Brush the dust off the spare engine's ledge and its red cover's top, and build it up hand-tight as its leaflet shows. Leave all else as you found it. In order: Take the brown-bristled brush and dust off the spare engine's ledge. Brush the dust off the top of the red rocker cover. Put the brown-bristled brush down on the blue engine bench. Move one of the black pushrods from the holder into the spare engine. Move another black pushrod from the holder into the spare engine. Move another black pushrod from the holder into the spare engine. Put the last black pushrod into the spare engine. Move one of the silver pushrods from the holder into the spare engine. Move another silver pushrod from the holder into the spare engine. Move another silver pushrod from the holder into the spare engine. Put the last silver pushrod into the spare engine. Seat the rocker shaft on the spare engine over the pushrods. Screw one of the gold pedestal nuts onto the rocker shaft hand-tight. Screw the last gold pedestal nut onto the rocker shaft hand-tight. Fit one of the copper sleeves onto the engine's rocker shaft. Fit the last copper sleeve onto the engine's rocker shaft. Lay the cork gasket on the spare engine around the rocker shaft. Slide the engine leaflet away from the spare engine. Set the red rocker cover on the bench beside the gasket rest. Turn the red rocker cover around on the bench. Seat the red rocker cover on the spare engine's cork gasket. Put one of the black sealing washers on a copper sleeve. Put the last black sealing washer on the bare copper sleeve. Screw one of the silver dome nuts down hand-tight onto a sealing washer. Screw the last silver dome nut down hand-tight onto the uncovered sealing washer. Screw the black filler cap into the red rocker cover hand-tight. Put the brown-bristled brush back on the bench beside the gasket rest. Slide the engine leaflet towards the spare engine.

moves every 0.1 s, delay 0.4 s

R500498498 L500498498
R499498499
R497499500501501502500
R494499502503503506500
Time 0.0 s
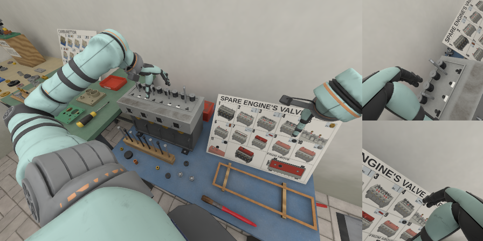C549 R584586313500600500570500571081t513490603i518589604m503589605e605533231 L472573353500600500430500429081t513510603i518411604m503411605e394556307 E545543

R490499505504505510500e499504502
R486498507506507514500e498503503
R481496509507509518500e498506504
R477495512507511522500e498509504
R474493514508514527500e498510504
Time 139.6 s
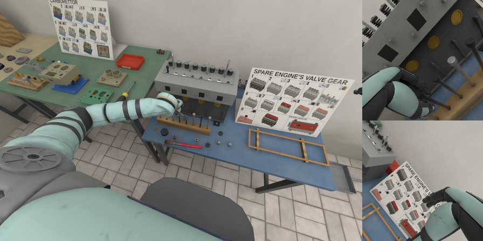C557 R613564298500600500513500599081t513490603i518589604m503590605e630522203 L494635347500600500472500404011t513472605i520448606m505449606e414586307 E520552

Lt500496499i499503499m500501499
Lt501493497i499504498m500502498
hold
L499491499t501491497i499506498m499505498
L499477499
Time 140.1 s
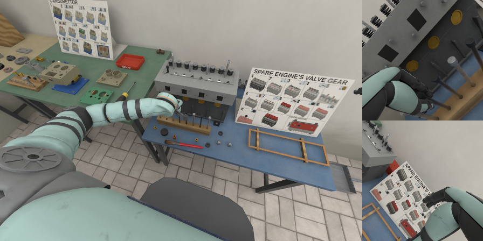C557 R613564298500600500513500599081t513490603i518589604m503590605e630522203 L494635347500600500472500404000t513469605i521455606m506456606e414586307 E520552

L500465500
L500458500500501500500e499479513
L501453501500502500500
L502448503500502500500
L503445505500503500500
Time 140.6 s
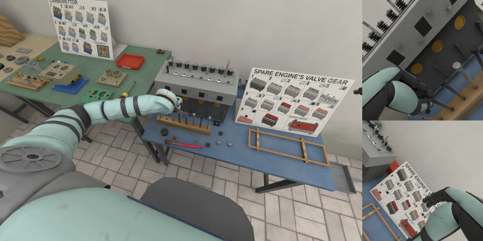C557 R613564298500600500513500599081t513490603i518589604m503590605e630522203 L494629347500600500472500404000t512466604i521456606m505459604e414584307 E520552

L504445507500504500500
L506446508499504500500
L507447510499504501500
L509448512500505500500
L511449516500505500500
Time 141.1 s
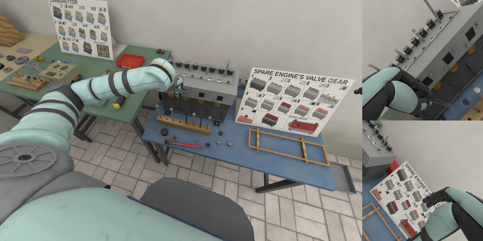C557 R613564298500600500513500599081t513490603i518589604m503590605e630522203 L495602349501600500467501405000t512465604i521457605m505459604e413571315 E520552

L514457523500504500500
L519468533501504500500
L520480541501504499500
L518490546501504499500
L513501540501504500500
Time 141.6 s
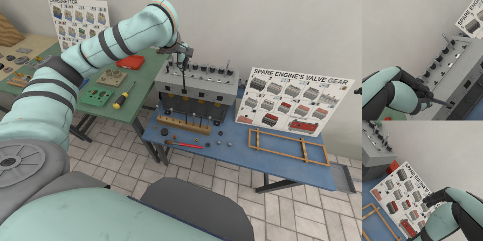C557 R613564298500600500513500599081t513490603i518589604m503590605e630522203 L501574357500600499459499409000t512465604i521457605m505459604e420554322 E520552

L507511526
L503512513502501499500
hold
L498501499
L498500499
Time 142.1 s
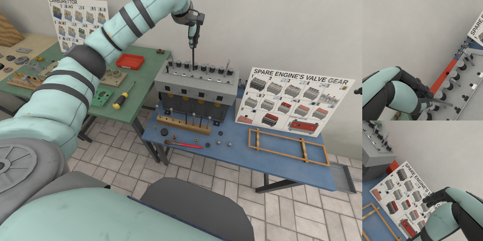C557 R613564298500600500513500599081t513490603i518589604m503590605e630522203 L510568378499600498452498412000t512465604i521457605m505459604e436550327 E520552

hold
hold
L496502494
L493504489
L493507491
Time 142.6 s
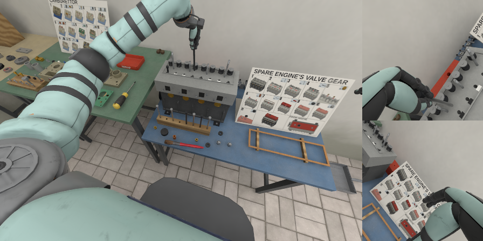C557 R613564298500600500513500599081t513490603i518589604m503590605e630522203 L511571380500600500452500412000t512465604i521457605m505459604e438553327 E520552

L495510495e498511498
L499512500
L502512504
L502507503
hold
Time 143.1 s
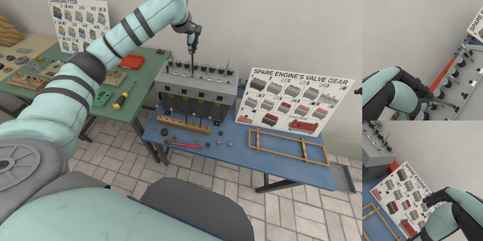C557 R613564298500600500513500599081t513490603i518589604m503590605e630522203 L509574377500600500452500412000t512465604i521457605m505459604e435555326 E520552

hold
hold
hold
hold
L501513503
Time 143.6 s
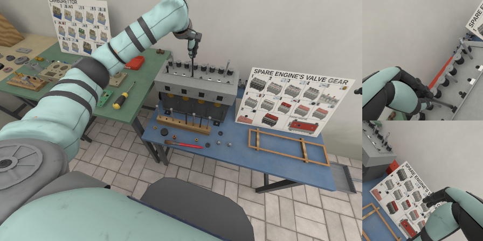C557 R613564298500600500513500599081t513490603i518589604m503590605e630522203 L510578379500600500452500412000t512465604i521457605m505459604e435558325 E520552

L503528505
L502539504
L500544502
L499536500t502495499
L499522499t502496499i499503499m500501500
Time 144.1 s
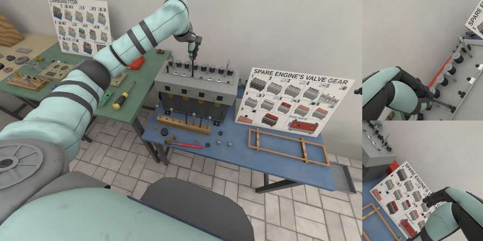C557 R613564298500600500513500599081t513490603i518589604m503590605e630522203 L510583380500600500452500412000t512465604i521457605m505459604e436560325 E520552

L499510499t501499500i500501500m500501500
L499500499500499500500t500500499i500499500m500499500
L499487498t500501500i500499500m500498500
L498476494t500499500i499501500m500500499
L497475481500499500500t500499500i499500500m500499500
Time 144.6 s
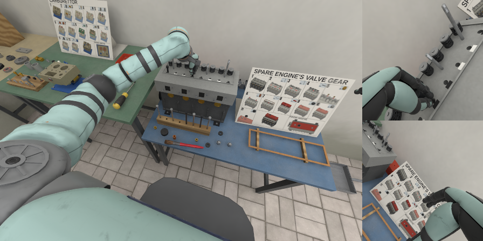C557 R613564298500600500513500599081t513490603i518589604m503590605e630522203 L511601381500600500452500412000t512465604i521457605m505459604e437570322 E520552

L495481467500497500500t500503500i500497500m500497500
L494491455500496500500t500510500i499496497m500493498
L495500445500495500500i499492498m501502495
L493513449500495501500i499492498m502496498
L491526459500495500500i499494500m501498500
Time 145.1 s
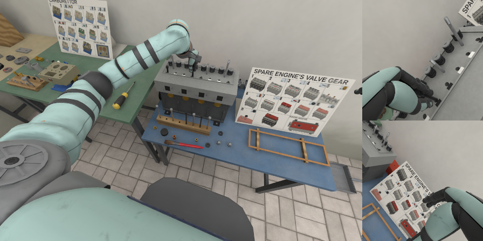C557 R613564298500600500513500599081t513490603i518589604m503590605e630522202 L510594375500600500454500411003t512465604i522454607m504447608e434567322 E520552

L490537470499495500500m501500501
L490543478498495500500
L492545482499495500500
L494543484500495500500
L497534489500496500500
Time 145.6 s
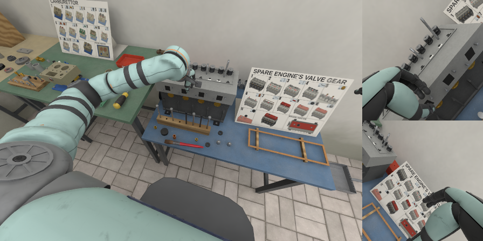C557 R613564298500600500513500599081t513490603i518589604m503590605e630522204 L506601353500600501463501407017t512475604i520446605m505445604e425572320 E520552

L499523494
L499511497
hold
L499499500
hold
